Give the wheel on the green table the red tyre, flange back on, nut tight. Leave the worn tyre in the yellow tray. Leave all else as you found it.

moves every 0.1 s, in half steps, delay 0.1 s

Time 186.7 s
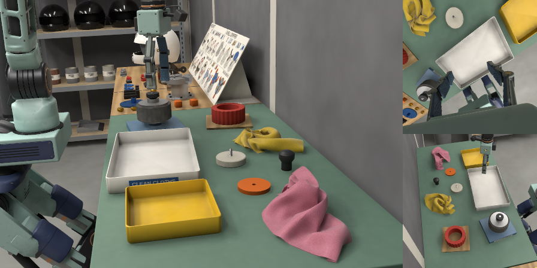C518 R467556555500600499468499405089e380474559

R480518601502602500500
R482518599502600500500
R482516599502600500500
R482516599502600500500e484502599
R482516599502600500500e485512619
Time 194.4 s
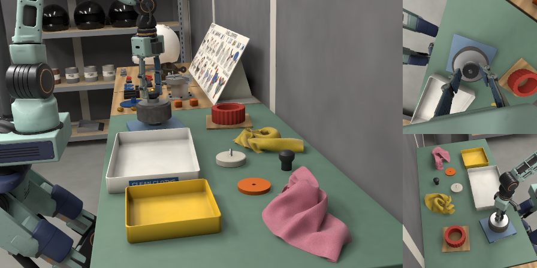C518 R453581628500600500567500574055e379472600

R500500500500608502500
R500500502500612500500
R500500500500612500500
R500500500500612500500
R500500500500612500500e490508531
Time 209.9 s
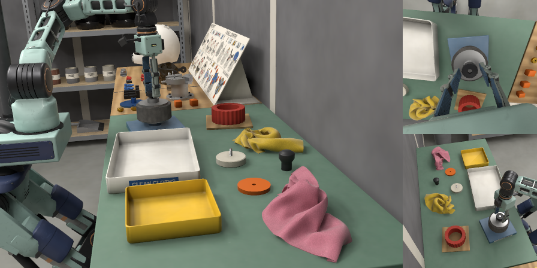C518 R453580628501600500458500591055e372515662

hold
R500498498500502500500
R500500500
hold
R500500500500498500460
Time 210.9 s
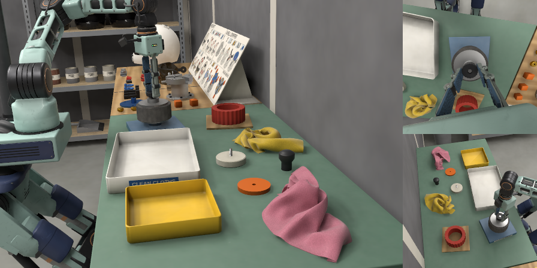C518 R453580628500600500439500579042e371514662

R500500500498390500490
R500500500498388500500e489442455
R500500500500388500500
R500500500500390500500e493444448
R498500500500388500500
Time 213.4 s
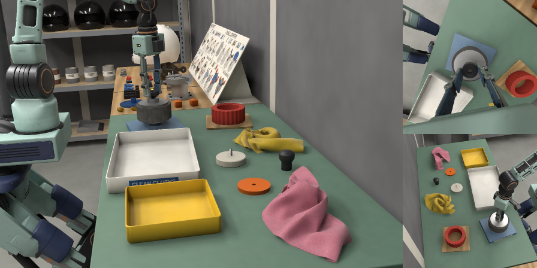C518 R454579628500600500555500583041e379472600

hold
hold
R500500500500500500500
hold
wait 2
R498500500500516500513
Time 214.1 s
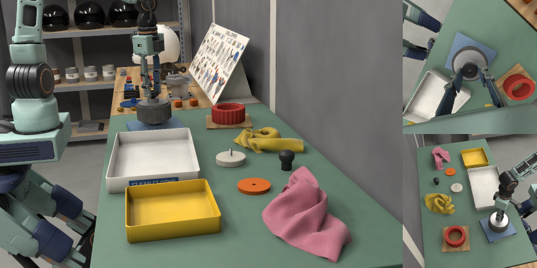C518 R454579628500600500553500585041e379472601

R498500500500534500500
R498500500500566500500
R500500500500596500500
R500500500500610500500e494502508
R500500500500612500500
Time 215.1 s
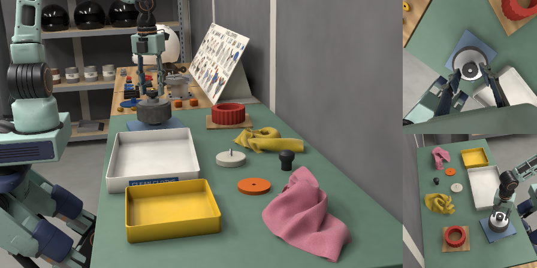C518 R453579628500600500588500452055e375473607

R500502500500612500500
R500500498500610500500
R500500500500610500500
R500500500500610500500
R500500500500612500500
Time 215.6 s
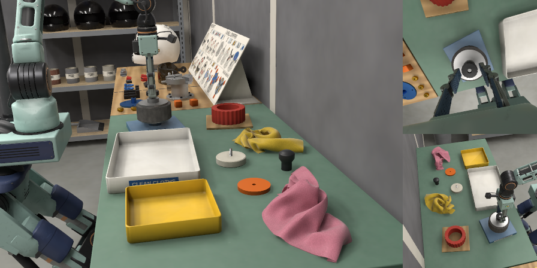C518 R453579628500600500503500400055e371479623

R500500500500610500500
R500500500500610500500
R500500500502610502500
R502502500502610502500e504556566
R502502500500610500500
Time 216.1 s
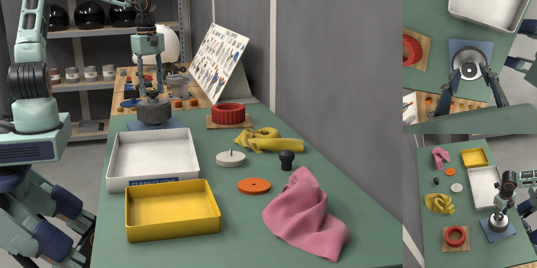C518 R453579628500600500415500448055e368491642

R500500502500610500500
R500500500500612500500
R500502498500612502500e513560547
R500502500502610502500
R500500500502608500500e516558539
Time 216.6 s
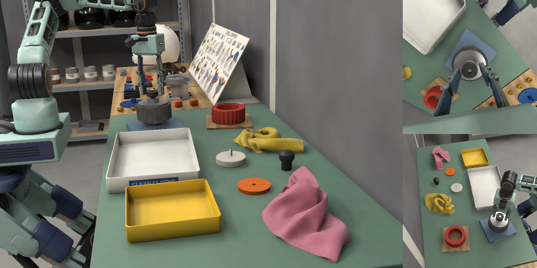C518 R453580628500600500412500547055e369507657

R500500500500596500500
R500502500500578502500
R500500500500542502500
R500500500500514500500
R500500500
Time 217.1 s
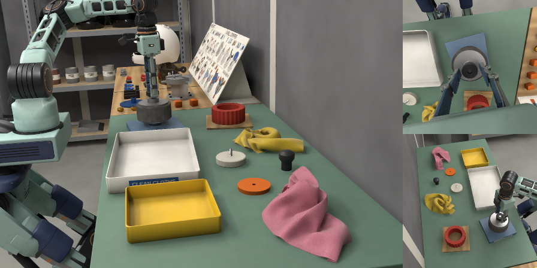C518 R453580628500600500469500595055e373518664

hold
R500500498500496500460
R500500500500486500460
R500500500500468500460
R500500500500436500460e493472484
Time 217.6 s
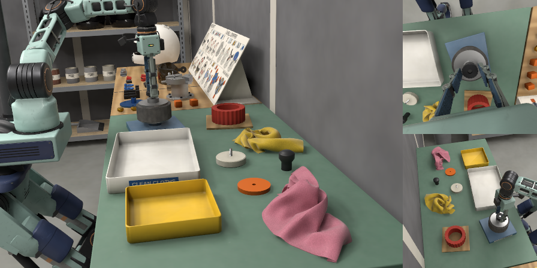C518 R453580628500600500467500594043e372518664

R500500500500406500490
R500500500500392500490
R500500500500388500490e486442459
R500500500498390500500
R500500500500388498500
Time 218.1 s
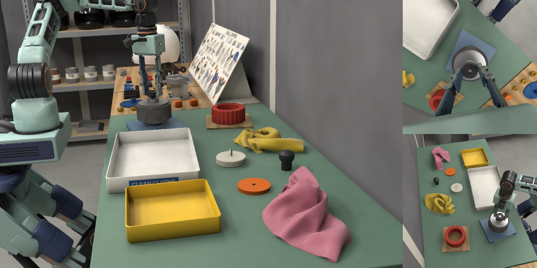C518 R453580628500600500408500539042e370505656

R498500500500388498500e491444448
R498500500500388498500
R498500500500390500500
R498500500502388500500
R498500500502388500500
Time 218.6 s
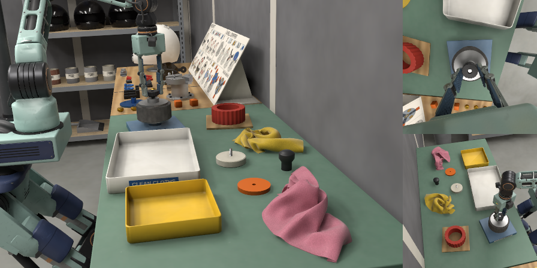C518 R453580628500600499420500440042e368490641

R498500500500388500500e510456431
R498500500500390500500
R498500500500390502500
R498500500500388502500
R498500500500390502500
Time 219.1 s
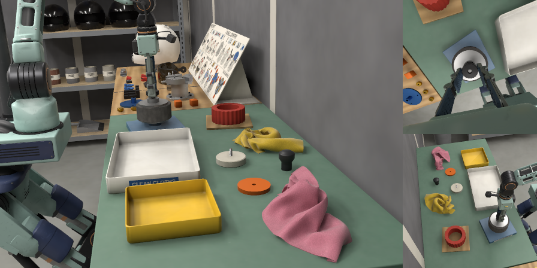C518 R453579628501600500513500401042e371478622

R498502500500390500500
R498502500500390500500
R498502500500390500500
R498502500500388500500
R500500500500388500500
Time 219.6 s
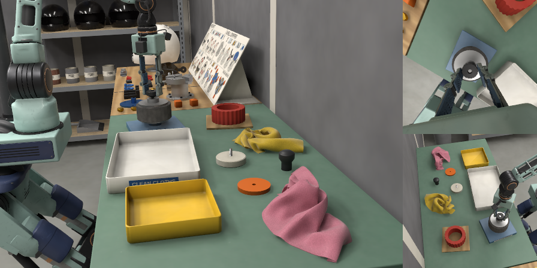C518 R453579628501600500592499461042e376473607

R500500500500390500500
R500500500500390500500
R500500500500392500500e509498483
R500500500500404500500
R500500500500422500500
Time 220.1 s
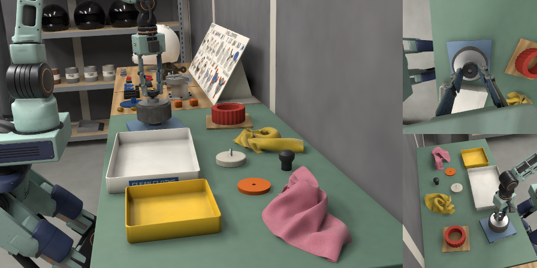C518 R453579628500600500581500559042e378472602

R500496500500456500500
R500494500
hold
R502498500
hold
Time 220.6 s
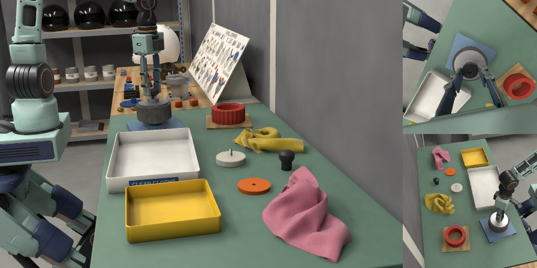C518 R453578628500600500554500584042e379472600

hold
R500486500
R498470502
R489460515500502500500
R478464535500506500500
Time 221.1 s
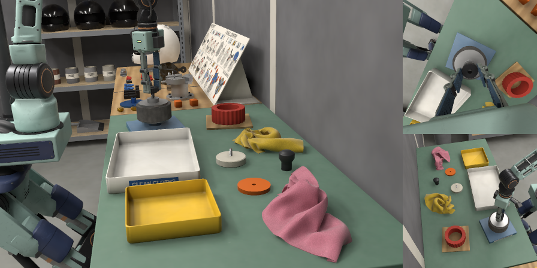C518 R454575628500600500554500584042e378471598

R462484566500508500500
R445510593500508502500
R438536606500510502500
R438556604500510500500
R452578579502510500500e479520581
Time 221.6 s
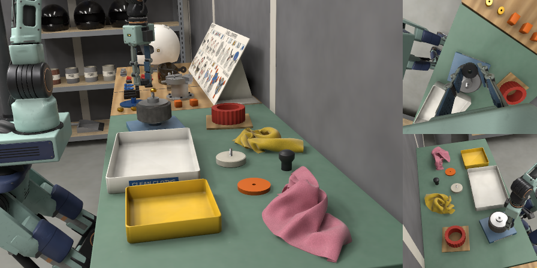C518 R442574648500600500560500580042e375472601

R471592550502510500500e485526583
R487598525e498526572
R495596510e502528568
R500586502e502530564
R500574498e505528552
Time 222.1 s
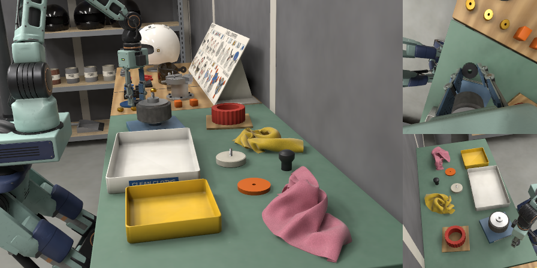C518 R434598661499600499565501576042e372479623

R502552496e504520534
R502530498e501514522
R500512500
R500504500
hold
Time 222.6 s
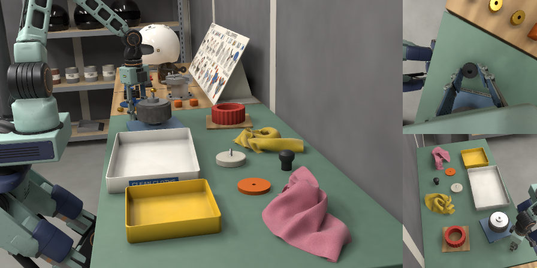C518 R434610661500600500565500576042e373484632

hold
R500500500
hold
hold
hold
R500500500500500500517
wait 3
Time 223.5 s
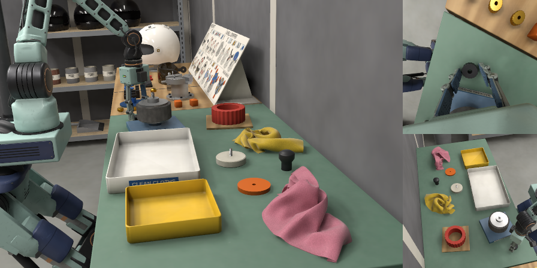C518 R434610661500600500565500576058e373484632

hold
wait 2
Re489506511
Re481512519
R500496500500504500500e477512519
R500478500500520500500
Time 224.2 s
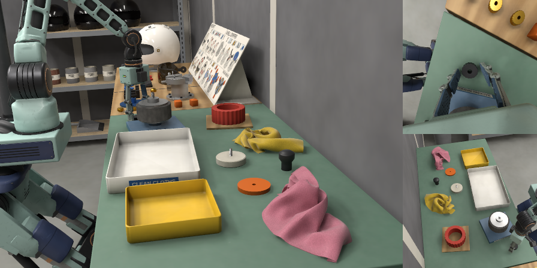C518 R434610661500600500565500576060e371485634

R500452500500540500500
R500418500500560500500
R502396498500574500500
R504398494500584500500
R509406485500592502500
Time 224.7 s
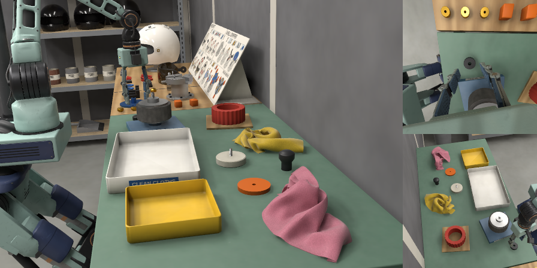C518 R434591660501600501593499535060e362483630

R522420463498592502500e476508509
R535432440498592502500e491512517
R548452421500594502500e511508513
R553472411500592502500
R551488411498576502500
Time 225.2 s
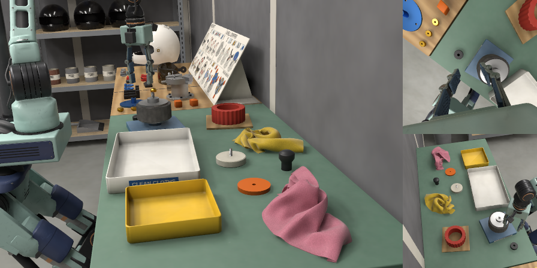C518 R443573646500600501587500451060e357484630

R542496426498558500500
R529502448498550500500
R518504467498544500500e518518529
R515506477498532500500
R513508477498520500500
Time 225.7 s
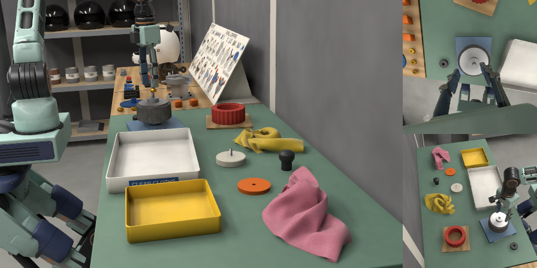C518 R452572630500600500552501415060e365487636

R507506486500510500500
R502502496
hold
hold
hold
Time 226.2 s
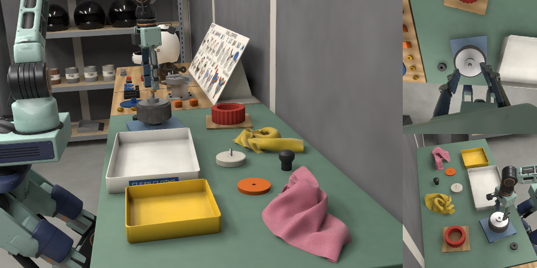C518 R453573628500600500546501411060e367488638

R502516500
R504532500
R502542500
R500542500
R500536502e505510514
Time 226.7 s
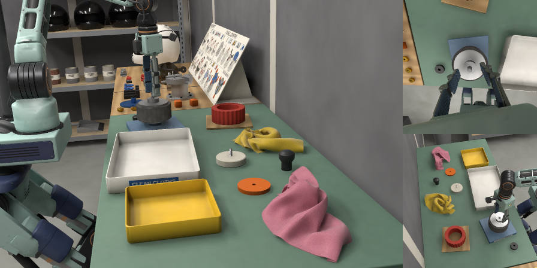C518 R453580628499600500546501411060e369488639

R500526500
R500512500
hold
R500500500
hold
R500500500500500500460
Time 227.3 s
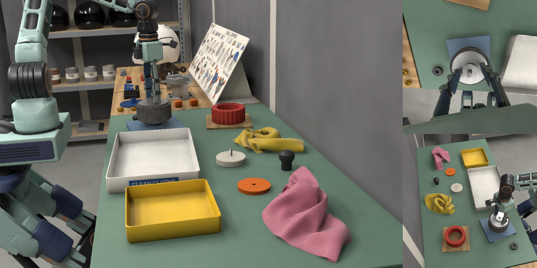C518 R453585628500600500546501411060e370490641

R500500500500500500460
R500500500500500500460
R500500500500500500460
R500500500500500500461
hold
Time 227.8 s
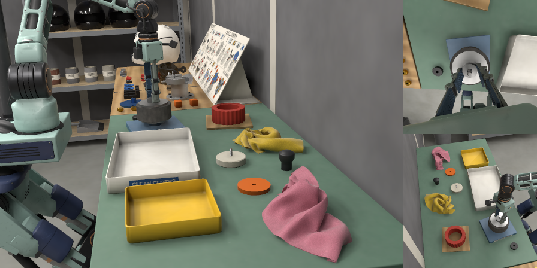C518 R453585628500600500546501411039e370490641

hold
hold
R500480500
R500458500
R500444500
R502440502
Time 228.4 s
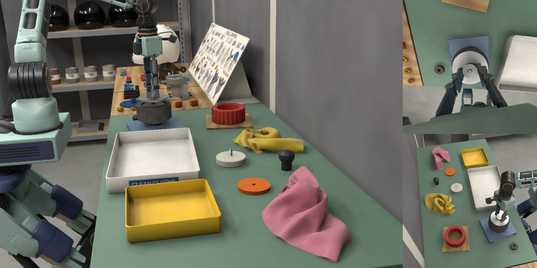C518 R453579628500600500546500411038e369489639

R509444512500498500500
R521458525500494500500e510502505
R543482552500494500500
R562504575500494500500
R573522588500492500500
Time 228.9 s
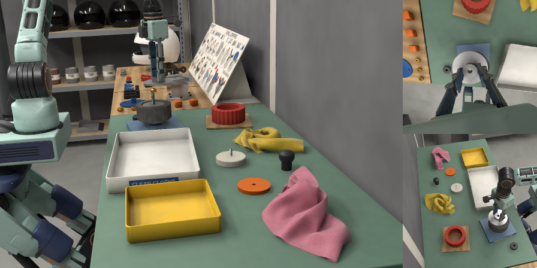C518 R460569636499600500549500413038e371488639

R575534592502492498500
R571554586502492498500
R563572579502490498500
R545582556
R528584534502496496500
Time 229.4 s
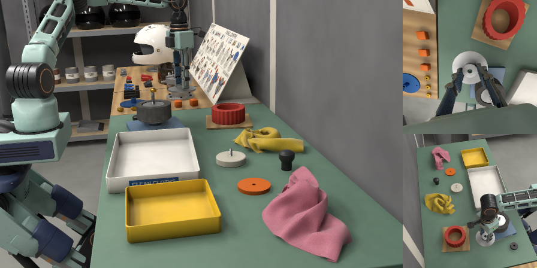C518 R478583659499600499556500417038e390502650

R515582517
R506582508
R502574502
R500562500
R500540498
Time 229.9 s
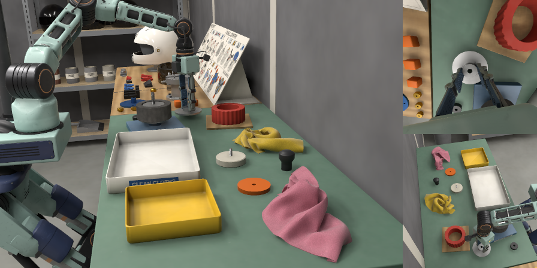C518 R481605662500600500557500418038e396512656

R500524500
R500510500
hold
hold
R500502500500500500517
hold
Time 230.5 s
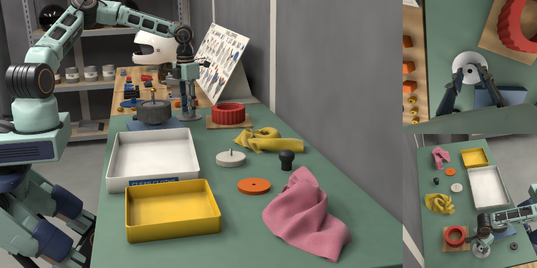C518 R481609662500600500557500418038e397515657

hold
hold
hold
hold
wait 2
R500478500500500500540
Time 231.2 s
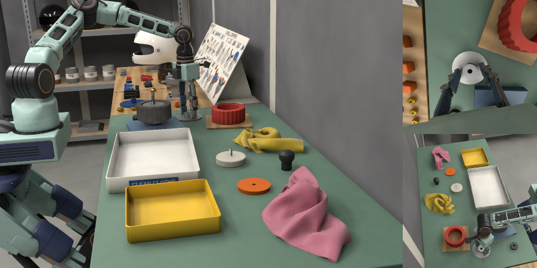C518 R481609662500600500557500418056e397515657

R500450500500502500540
R500414498500504500540
R496394496500506500540
R481390479500506500540e473458478
R464404458500506502540
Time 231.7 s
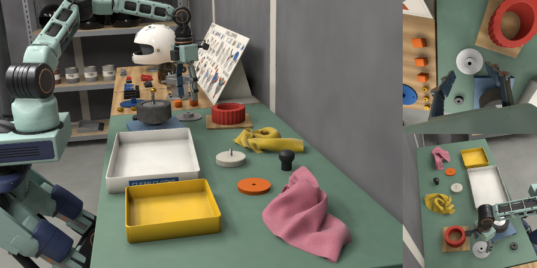C518 R480590661501600500554500416094e394508654

R442430431500508502537
R427458408498508502500
R420482402498506502500
R425496408498504502500
R440504427498504502500
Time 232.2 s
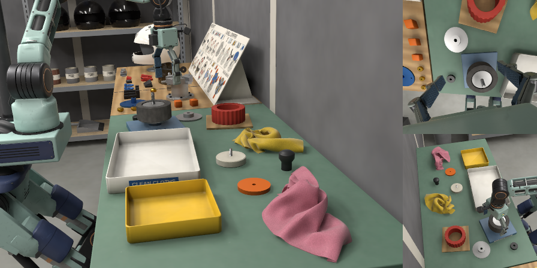C518 R463576640501600501549501413138e378493644

R457508446498504502500
R470510462498504502500
R476510471
R487508485
R496504496498500500500
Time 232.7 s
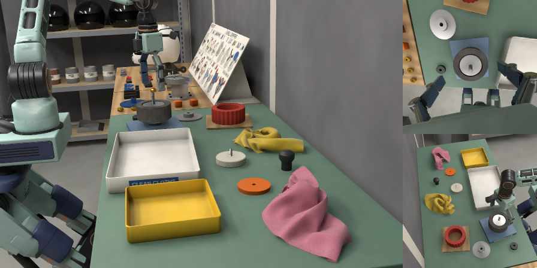C518 R454578628500600501547501411138e369488638

hold
hold
hold
R500524498e507508512
R500550498
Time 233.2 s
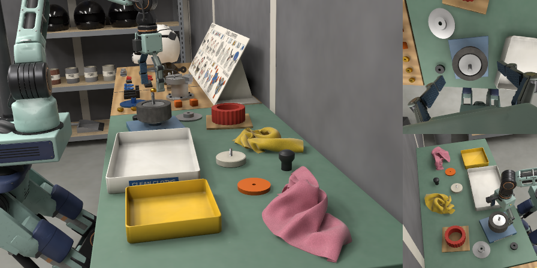C518 R454579628500600500547500412138e368488638

R500570500
R500576500
R500562498
R500540500
R498518500
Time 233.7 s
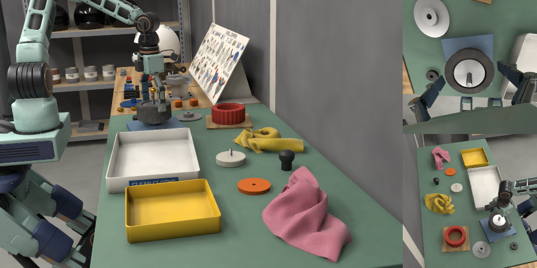C518 R453596628499600500547500412138e374491642

hold
R500500500
hold
R500500500500500500460
R500500500500500500460
R500500500500500500460
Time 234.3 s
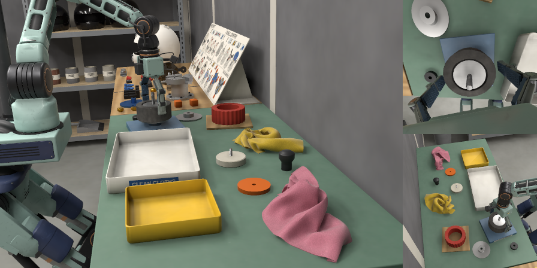C518 R453598628500600500547500412136e374492643

R500500500500500500460
R502500500500500500460
R500500500500500500490
R500500500500500500490
R500500500500500500490
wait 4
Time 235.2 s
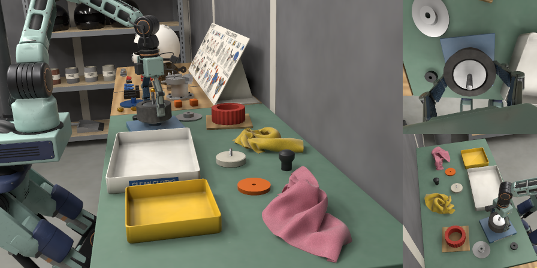C518 R453598628500600500547500412117e374492643

Re502496494
Re506476470
R500502498e511462449
Re515460443
Re515464443
Re517468443
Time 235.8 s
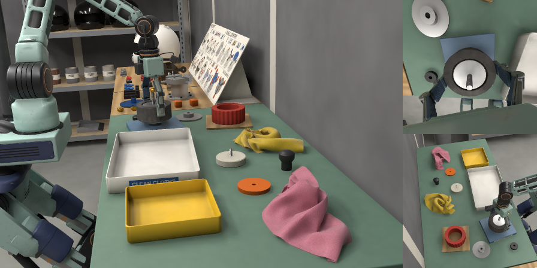C518 R453597628500600500547500412117e376485634

Re517472445
Re517476449
R498486500500504500500e506480458
R498464500500506500500e490484467
R500436500500510500500e478482463
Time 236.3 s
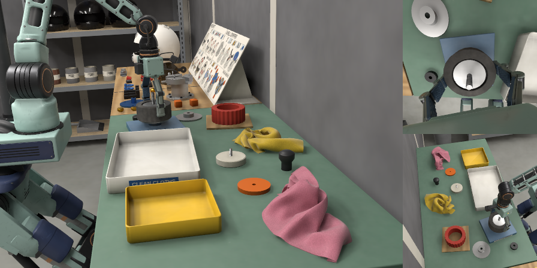C518 R453597628500600500545500411117e380478620

R500416500500514500500e475482455
R502410496500514502500e477480449
R503410488500516502500
R508430458500518500500
R511456419500520500500
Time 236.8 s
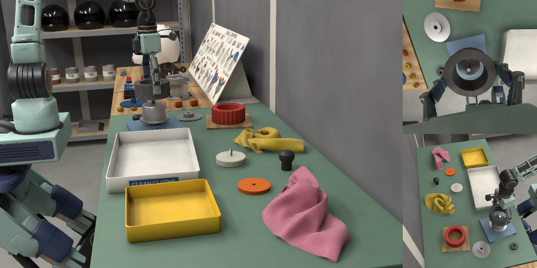C518 R454576627500600500534500406117e374473608

R516482391500522502500
R519496375500524502500
R521506369500522500500e516494437
R521510369498522500500e521496405
R521514371498522500500e522504393
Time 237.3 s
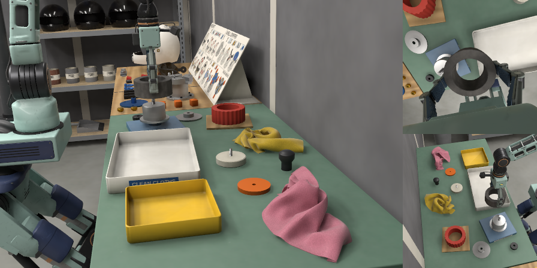C518 R458571598500600501514501401117e376470591

R521516373498522500500e522510401
R522514367498522498500e519512411
R523514369500522498500e519516417
R523514371500522498500e520522423
R521514369498522500500e520526427
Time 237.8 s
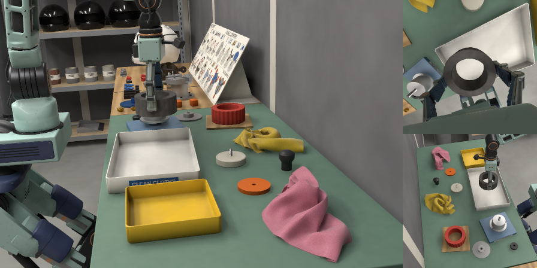C518 R464575562500600501493501400117e382473563

R523514371498522500500e520530431
R523514371498522498500e520532431
R523514369498522498500e522536433
R523514369498522498500e524540435
R523514373498522498500e527544438
